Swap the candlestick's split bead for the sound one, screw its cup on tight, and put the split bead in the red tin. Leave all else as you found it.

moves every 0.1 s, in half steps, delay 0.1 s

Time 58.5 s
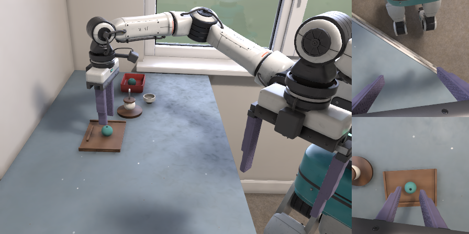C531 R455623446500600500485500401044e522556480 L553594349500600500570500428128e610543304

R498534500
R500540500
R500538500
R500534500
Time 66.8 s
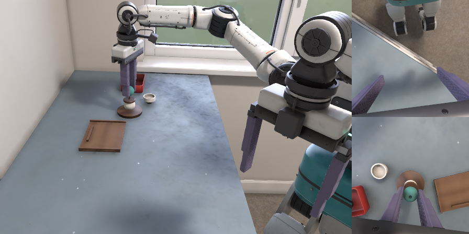C531 R466620485500600500466500406033e540557496 L553594349500600500570500428128e610543304

R500510500
R500510500
R498510500
R498512500
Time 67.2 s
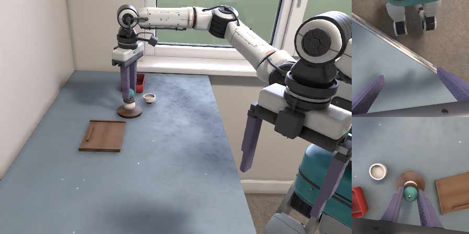C531 R466623485500600500466500406033e540557496 L553594349500600500570500428128e610543304

R500510500
hold
hold
R500502500500500500533
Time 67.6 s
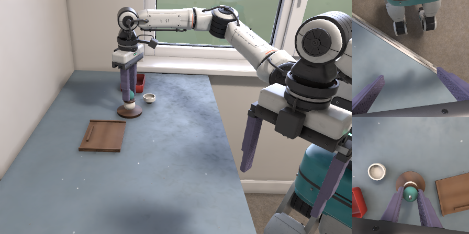C531 R466624485500600500466500406033e540557497 L553594349500600500570500428128e610543304

hold
hold
hold
hold
hold
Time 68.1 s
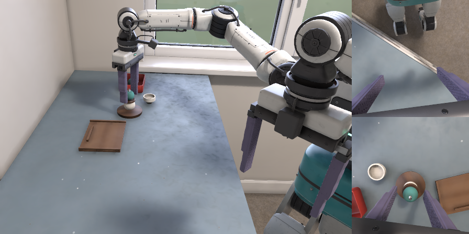C531 R466624485500600500466500406066e540557497 L553594349500600500570500428128e610543304

hold
R500490500
R500478500
R500460502
R503444504
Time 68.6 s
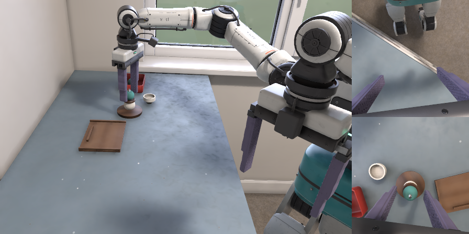C531 R466622485500600500466500406066e540557496 L553594349500600500570500428128e610543304

R517448522500504500500
R535462543500508498500
R547478560500510498500
R552496565500510500500
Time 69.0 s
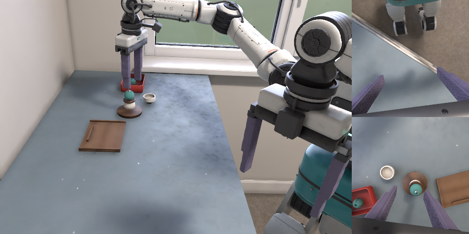C531 R470611490500600500463500407066e544553497 L553594349500600500570500428128e610543304

R549518562500510500500
R542536553500512500500
R525548533500510498500
R512550514500508498500
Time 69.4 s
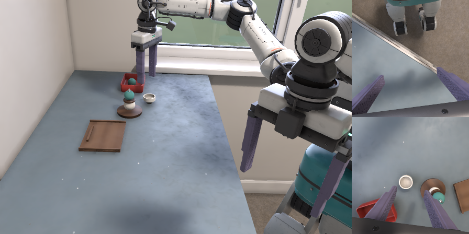C531 R480615504499600500456500410066e556551502 L553594349500600500570500428128e610543304

R503540506
R500524502500502500500
R500512500
hold
